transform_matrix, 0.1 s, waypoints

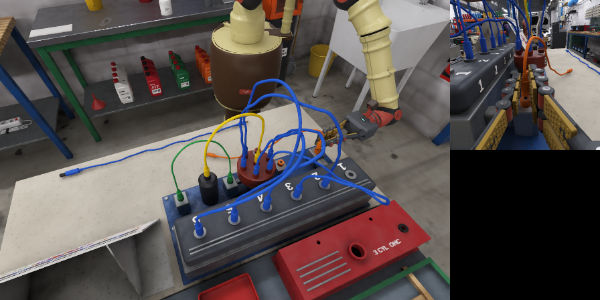R 662 234 107, 47 -88 0, -88 -47 -1, 12. Base. Camera 1178 -51 659, -65 -4 -76, -3 100 -2
matrix: -0.006 -0.884 0.468 0.662 -0.001 -0.468 -0.884 0.234 1.000 -0.005 0.002 0.107; gripper: 0.012
base: 0.000 0.000 0.000

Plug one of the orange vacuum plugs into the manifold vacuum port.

matrix: -0.002 -0.886 0.463 0.662 -0.005 -0.463 -0.886 0.233 1.000 -0.004 -0.003 0.093; gripper: 0.000
